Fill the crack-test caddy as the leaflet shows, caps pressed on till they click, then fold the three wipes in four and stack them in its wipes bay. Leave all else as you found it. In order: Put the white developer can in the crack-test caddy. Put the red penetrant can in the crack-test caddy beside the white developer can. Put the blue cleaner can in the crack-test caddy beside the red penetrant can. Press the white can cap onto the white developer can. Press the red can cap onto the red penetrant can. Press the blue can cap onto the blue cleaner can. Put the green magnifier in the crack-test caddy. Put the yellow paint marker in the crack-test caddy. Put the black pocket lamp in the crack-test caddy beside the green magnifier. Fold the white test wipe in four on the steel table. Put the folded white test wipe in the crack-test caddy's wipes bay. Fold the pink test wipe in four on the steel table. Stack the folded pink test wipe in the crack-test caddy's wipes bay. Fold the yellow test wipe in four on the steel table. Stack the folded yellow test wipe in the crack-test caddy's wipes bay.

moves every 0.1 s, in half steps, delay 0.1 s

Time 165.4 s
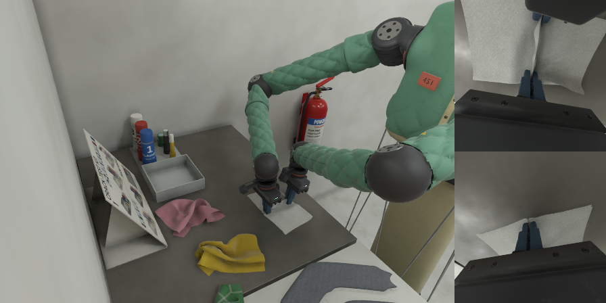C533 R540711474512599507452500588003e541636594 L562711487488599493452500588003e587595383

R502460500 L504462499
R504446499 L504446501
R504438499 L504438501e496460493
R504440499 L504440499e497462495
R502440500 L502442500e497464496
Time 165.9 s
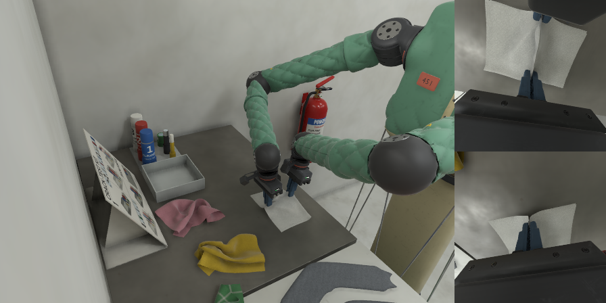C533 R540698474512599507452500588003e539631595 L562698487488599493452500588003e587586381

R502442498 L502442500
R502440498 L502440500
R502442498 L504442499
R502442500 L504442501
R504442499 L504442499
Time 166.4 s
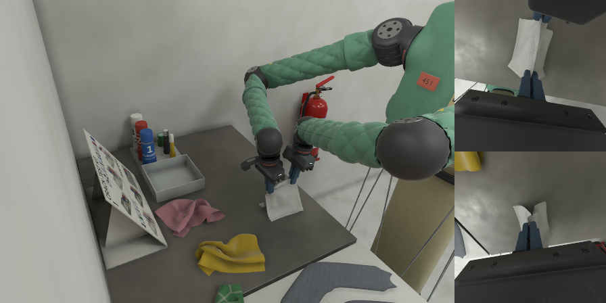C533 R540683474512599507452500588003e536626595 L562683487488599493452500588003e587576378

R504440499 L502440500
R502442500 L502442500
R502442500 L504444499
R502444500 L504444499
R504452499 L504452499
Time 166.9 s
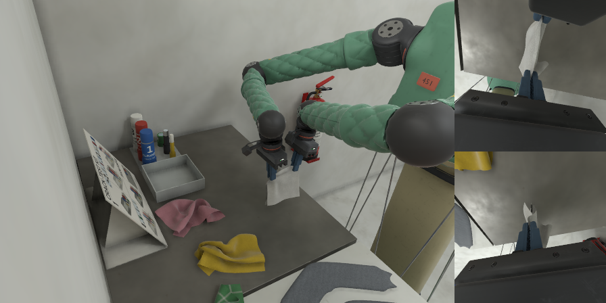C533 R540668474512599507452500588003e534621595 L562668487488599493452500588003e588566376

R504466499 L502466500
R504480499 L502482500
hold
hold
hold
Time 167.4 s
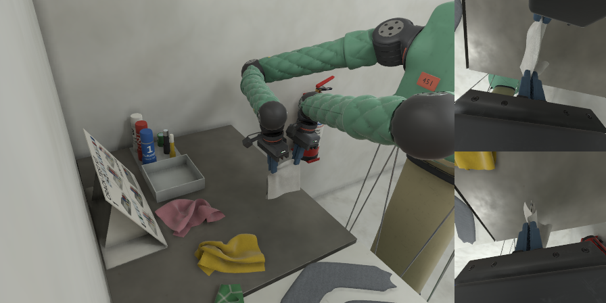C533 R540664474513599507452500588003e533619595 L562664487488599493452500588003e588564375

hold
hold
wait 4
B502500492
B505499477
B507498460
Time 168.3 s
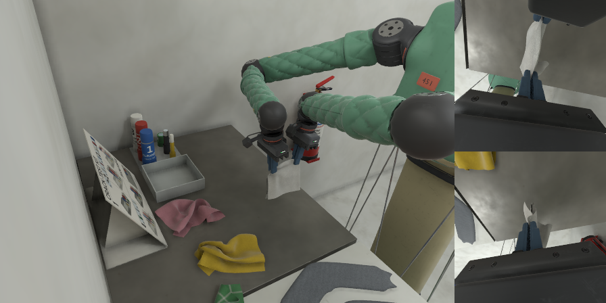C533 R540664476513599507453500588003e535619600 L561664489488599493453500588003e584564378

L501498504 B510498446
B512497437
B513496432
B512497434
B511497440
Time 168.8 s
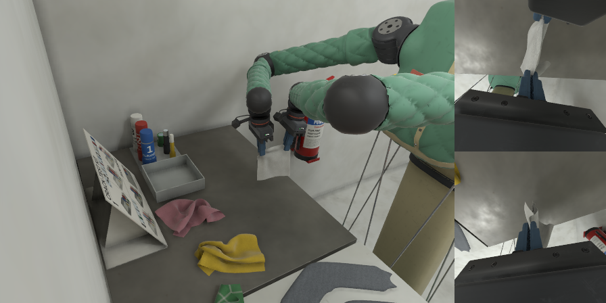C533 R532664508514599504473500596003e555619631 L556664516487599496473500596003e554564404

B509497453
B506498468
hold
hold
hold
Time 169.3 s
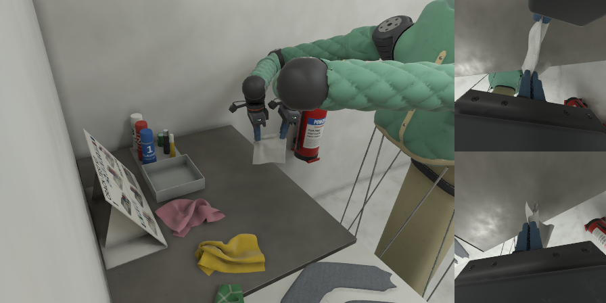C533 R532664526514599502484500599003e566620642 L556664531487599497484500599003e543563417

hold
hold
B500500500
L502498500
hold
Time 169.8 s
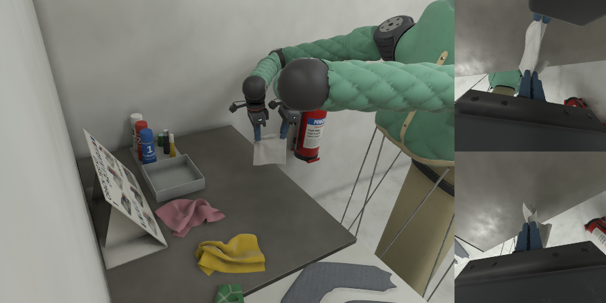C533 R532664526514599502485500599003e566619643 L556664531487599498485500599003e543564417

hold
hold
hold
hold
hold
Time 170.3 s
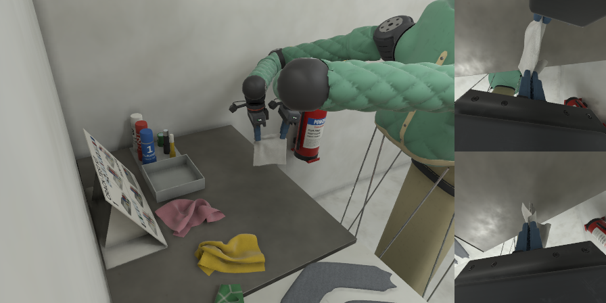C533 R532664526514599502484500599003e566620642 L556664531487599498485500599003e543564417

hold
hold
hold
hold
hold
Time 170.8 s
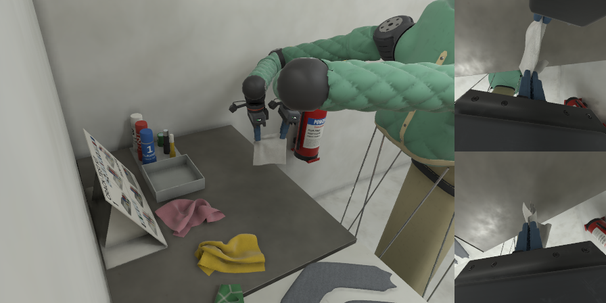C533 R532664526514599502485500599003e566620642 L556664531487599498485500599003e543564417

hold
hold
hold
hold
hold
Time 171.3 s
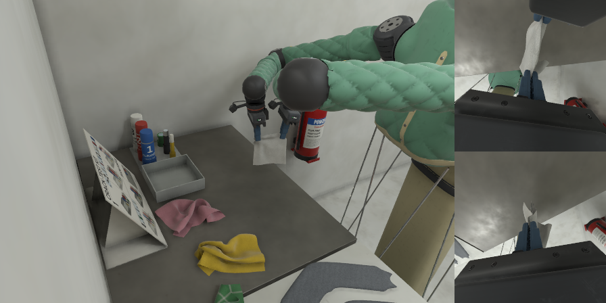C533 R532664526514599502485500599003e566620643 L556664531487599498485500599003e543564417

R485496497498504500500 L487496494498504500500
R467496496498510500500 L467496488498510500500
R442494497496518501500 L446496482496518501500
R426494498494522501500 L430498477494522501500
R420494499492524502500 L422496477494522501500
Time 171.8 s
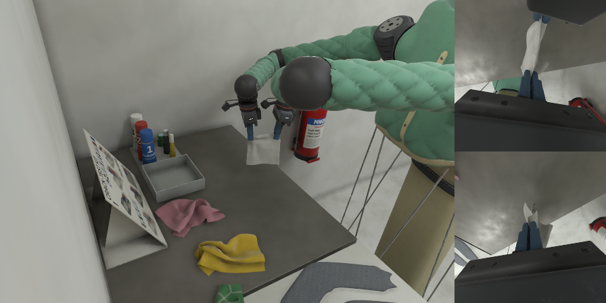C533 R521664526514599498496503600003e565620641 L546664528486599496496503600003e544562414

R420496499492524502500 L420496477494524501500
R420494497493524504500 L420494477492524502500
R420494497495524503500 L420494477492524502500
R424494497494524501500 L422494477494524501500
R424494497494524501500 L420496477494524501500
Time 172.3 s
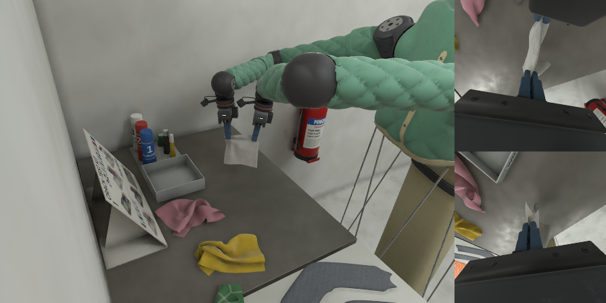C533 R499663526512599488517509598003e561620637 L524664522484599493518509598003e544559411

R422496497495524503500 L418496476494524501500
R424498497493524504500 L420494477492524502500e498502511
R426496496492524502500 L420494477493524504500e498502511
R426494496492526502500 L418494476493524504500e498510509
R429496494493524504500 L421496473493524504500e498512509
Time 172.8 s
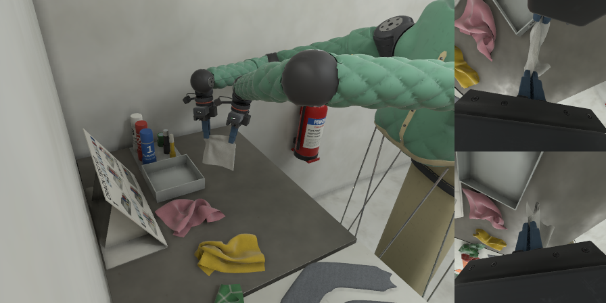C533 R478663525508598480539516591003e557622631 L501663517482598491539516591003e545558410

R431496493493524505500 L425496472493524505500
R437496490491524508500 L427496474491524508500
R441496491492526510500 L431498473491524508500
R442496493490526512500 L431498471490526510500
R441496489490526512500 L431500471490526510500
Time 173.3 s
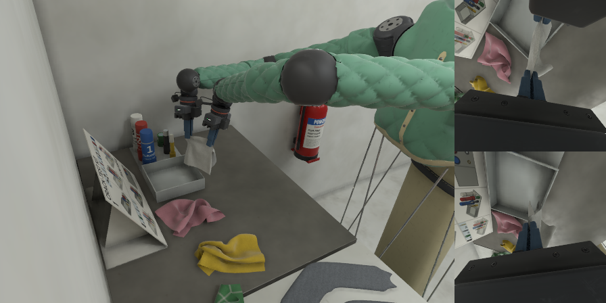C533 R461663524497596472556525579003e554624626 L481664510474596488557525578003e545557411

R443498489490526512500e484508471 L429500471490526512500
R444498487490526510500 L431500471490524510500
R445498489490526510500 L429498469490524510500
R446500486490524510500 L431498471490526510500
R446498486490524512500 L431498473490526512500
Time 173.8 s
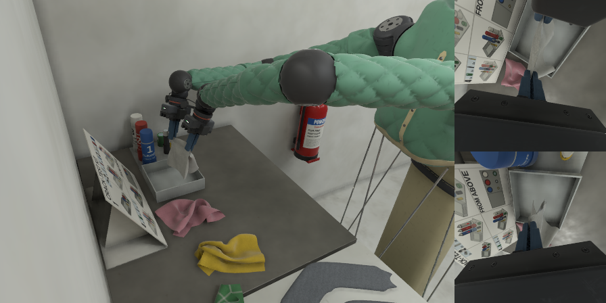C533 R445664521481592465570537561003e552626621 L462665502463592487570538560003e544558412

R446498486490526512500 L431498473490524512500
R446498486490526510500 L427496472490526510500
R448502486492526510500 L429498473490524510500e495528525
R457510488492522510500 L443508481492520510500e494508544
R469522490494516509500 L461520487494516509500e492480575
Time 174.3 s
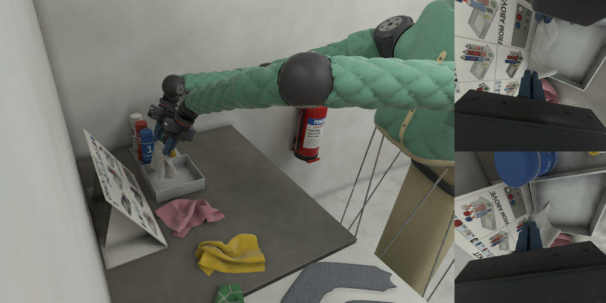C533 R431666517465587464578548540003e550630615 L443666496452587488578548540003e544558416

R487530494495508507500 L480526492495508507500e495488568
R498532498497502507500 L495528497497502507500e494522544
R502526500 L504528497499500504500e493544526
R504520497499500504500 L504522497
R501508496 L503510495
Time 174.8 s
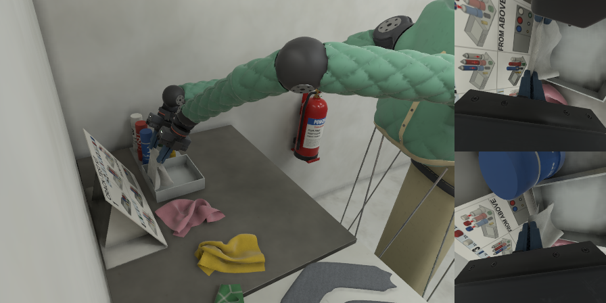C533 R428674517460584462577553537003e552634614 L440674495448584488577553536003e543556424

hold
hold
hold
hold
hold
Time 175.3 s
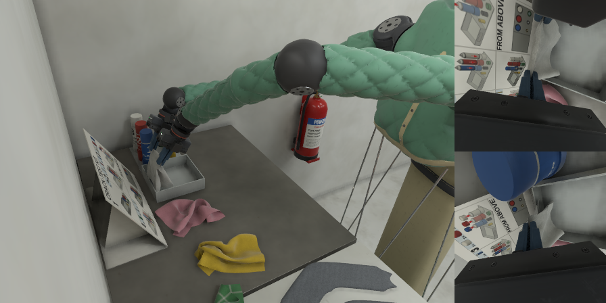C533 R428674517460583462576553536003e552635614 L440674495448584488577553536003e543556424

R504496499 L504496499
R504494501
hold
R502494500
hold
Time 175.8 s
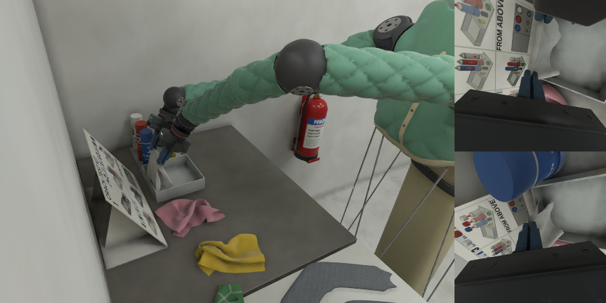C533 R428674517460583462576553536003e553634614 L440674495448584488577553536003e543556424

hold
hold
hold
R504502499 L506500499
R506508501 L508506500
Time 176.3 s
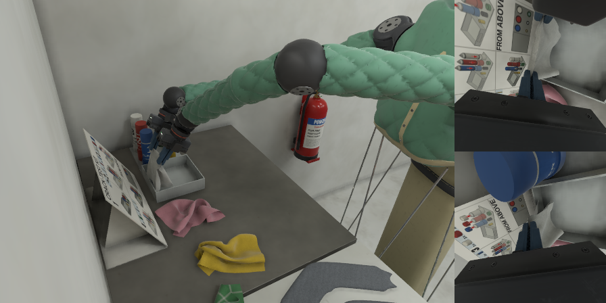C533 R428674517460583462576553536003e553635614 L440674495448584488577553536003e543556424

R511514502 L511514502
R513518504 L513518504
R518520507 L520520506
R520516510 L522516508
R525512511502500498500 L526514509
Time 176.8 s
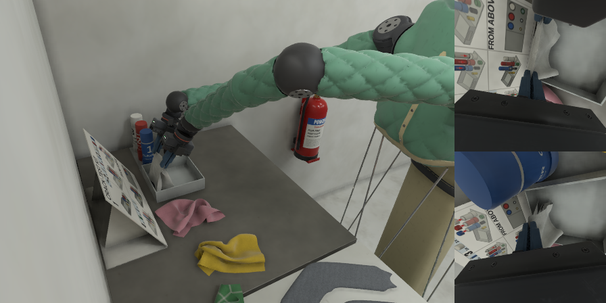C533 R432680519460584462577553536003e555637616 L444680497448584488577553536003e543558426

R529510511 L529510511
R529510511 L529510511
R527510513 L529510511502500498500
R527508513 L529512513
R527508511 L529510511
